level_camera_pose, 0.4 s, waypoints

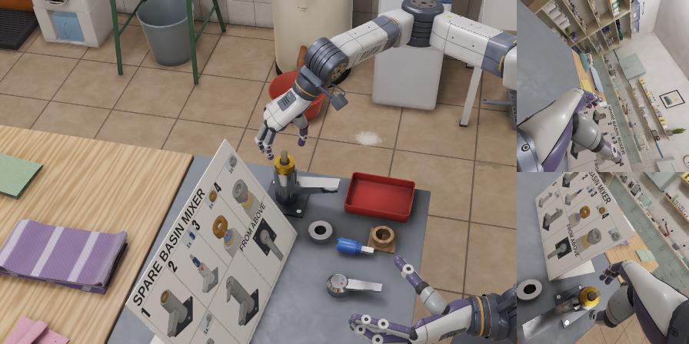R -16 1040 1043, -1 100 1, -93 -1 -36, 62, tips 15 9 124, 24 85 126, 6 85 126, -10 40 66, -21 39 59. L 122 882 559, -77 -15 62, 63 -18 75, 96, tips 15 12 123, 21 -106 124, 4 -106 125, -13 -107 122, -28 -104 102. Camera 1218, -5 73 68, 100 7 0
R496760511499600501407499464062t500500500i500500500m500500500r500500500l500500500 L530720390423485562563482575096t500500500i500500500m500500500r500500500l500500500

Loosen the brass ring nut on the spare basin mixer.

R496763511499600500406499467061 L531720390423485562563482575096
